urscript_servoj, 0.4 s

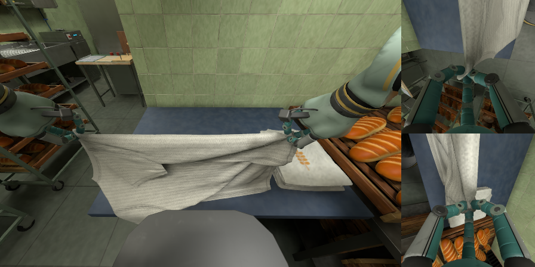R joints 119 60 -80 138 143 -121 149, 378 -255 308, 42 0 -91, 80 -47 37, 3, tips 0 -9 147, 11 7 146, -5 6 148. L joints 116 76 -77 132 143 -124 128, 380 354 309, 42 0 -91, -80 -47 -37, 1, tips 0 4 147, 13 -8 147, -4 -5 149. Torso joints 321. Base. Head 0 42. Camera 108 1 562, 74 0 -67, 0 -100 0
servoj([2.0825, 1.0506, -1.3976, 2.4135, 2.4930, -2.1068, 2.5924]) # right
rq_move(249) # right
set_thumb([0.000, -0.009, 0.147]) # right
set_index([0.011, 0.007, 0.146]) # right
set_middle([-0.005, 0.006, 0.148]) # right
servoj([2.0166, 1.3317, -1.3356, 2.3009, 2.4963, -2.1728, 2.2311]) # left
rq_move(253) # left
set_thumb([0.000, 0.004, 0.147]) # left
set_index([0.013, -0.008, 0.147]) # left
set_middle([-0.004, -0.005, 0.149]) # left
set_torso([0.321])
set_base([0.000, 0.000, 0.0000])
set_head([0.0001, 0.7345])

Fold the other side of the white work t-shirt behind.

servoj([2.0834, 1.0512, -1.3976, 2.4139, 2.4937, -2.1073, 2.5929]) # right
rq_move(239) # right
set_thumb([0.000, 0.008, 0.137]) # right
set_index([-0.009, -0.005, 0.133]) # right
set_middle([0.017, -0.009, 0.131]) # right
rq_move(225) # left
set_thumb([0.000, -0.015, 0.136]) # left
set_index([-0.008, 0.005, 0.133]) # left
set_middle([0.021, 0.012, 0.129]) # left
